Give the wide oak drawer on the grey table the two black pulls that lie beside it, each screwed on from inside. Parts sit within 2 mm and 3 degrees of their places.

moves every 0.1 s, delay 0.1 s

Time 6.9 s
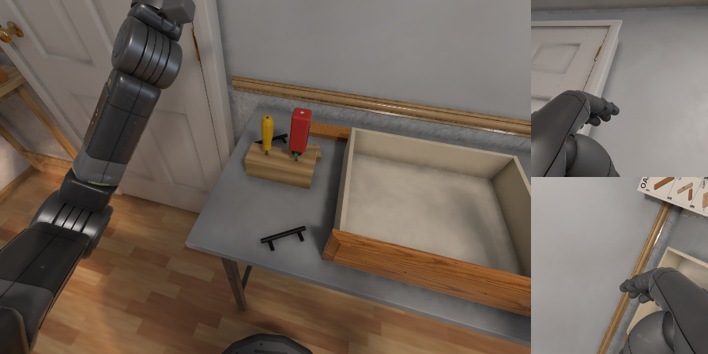C550 R612549286440489579572535559096t515488623i521606624m504606625r487607622l472604602e598617210 L487508375568487573534593486096t515512623i521394624m504394625r487393622l472396602e416590305 E505548

L552527490525500541500e484473507
L546540495522500543500e484473506
L537551502518499544500
L526559509515498543500e485475503
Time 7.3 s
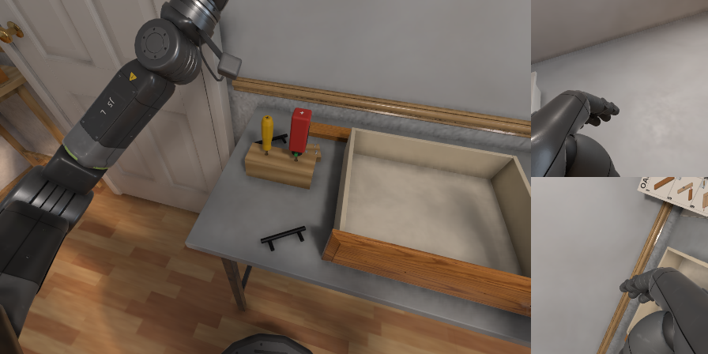C550 R612549286440489579572535559096t515488623i521606624m504606625r487607622l472604602e599617210 L507519371571501571481597517096t515512623i521394624m504394625r487393622l472396602e410580308 E505548

L514563515512496542500e487477502
L502564520509495540500e488481500
L491561523507493538500e488480500
L482554524505493534500e488481499
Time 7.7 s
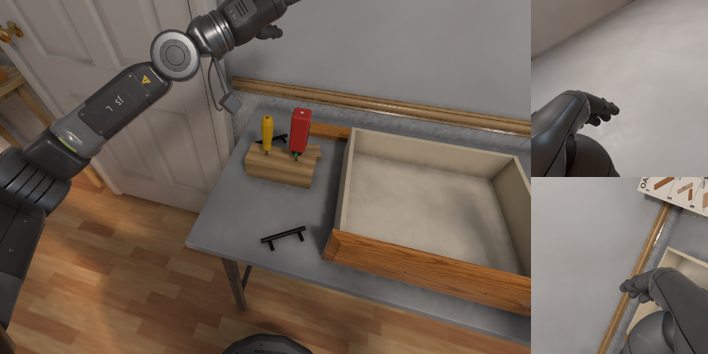C550 R612549286440489579572535559096t515488623i521606624m504606625r487607622l472604602e599617210 L512540376561523576439574527096t515512623i521394624m504394625r487393622l472396602e406574308 E505548

L478548523504492531500e490484499
L475539521503493525500e492486499
L476532518502493521500e494489499
L479524514501494516500e495491499
